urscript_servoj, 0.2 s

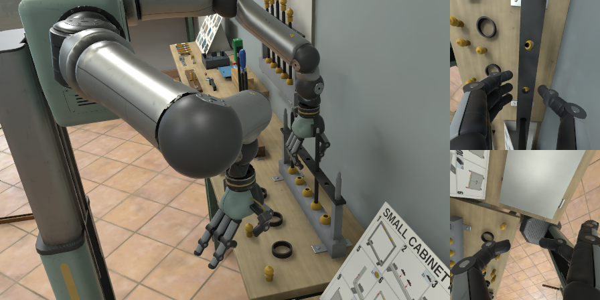R joints 81 69 -107 136 -73 -21 -48, 316 -297 998, 0 0 -100, -93 -37 0, 44, tips 0 -32 129, 23 96 135, 0 30 131, -23 102 129. L joints 90 3 -124 66 -59 12 -24, 590 49 960, 0 2 -100, 100 -1 0, 43, tips 0 32 145, 23 -29 147, 0 -29 147, -23 -29 147. Torso joints 910. Base. Camera 178 -1009 1618, 14 87 -48, 98 -20 -8
servoj([1.4067, 1.2060, -1.8730, 2.3683, -1.2802, -0.3629, -0.8347]) # right
rq_move(167) # right
set_thumb([0.000, -0.032, 0.129]) # right
set_index([0.023, 0.096, 0.135]) # right
set_middle([0.000, 0.030, 0.131]) # right
set_ring([-0.023, 0.102, 0.129]) # right
servoj([1.5723, 0.0599, -2.1686, 1.1606, -1.0321, 0.2180, -0.4220]) # left
rq_move(168) # left
set_thumb([0.000, 0.032, 0.145]) # left
set_index([0.023, -0.029, 0.147]) # left
set_middle([0.000, -0.029, 0.147]) # left
set_ring([-0.023, -0.029, 0.147]) # left
set_torso([0.910])
set_base([0.000, 0.000, 0.0000])

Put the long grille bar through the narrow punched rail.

rq_move(166) # right
set_index([0.023, 0.100, 0.131]) # right
set_ring([-0.023, 0.102, 0.130]) # right
rq_move(162) # left
set_index([0.023, -0.031, 0.147]) # left
set_middle([0.000, -0.031, 0.147]) # left
set_ring([-0.023, -0.031, 0.147]) # left
set_base([0.000, 0.000, 0.0006])
